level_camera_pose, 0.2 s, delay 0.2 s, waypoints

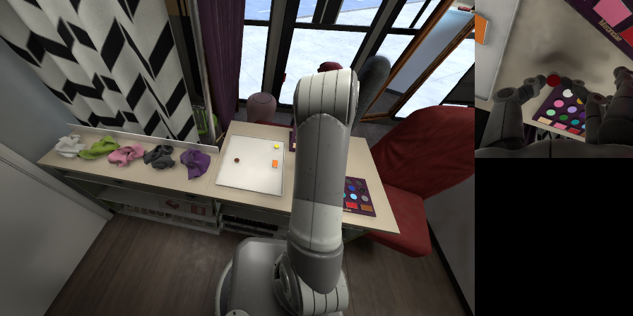R 369 705 526, 1 100 1, 96 -1 29, 26, tips 0 -26 176, 30 112 166, 0 23 178, -30 118 163. Base. Camera 771, 0 78 62, 100 0 0
R592676382501600501596499529026t500500500i500500500m500500500r500500500 B500500500

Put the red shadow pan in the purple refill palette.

R616676373502600501597498525012t500503499m500497500
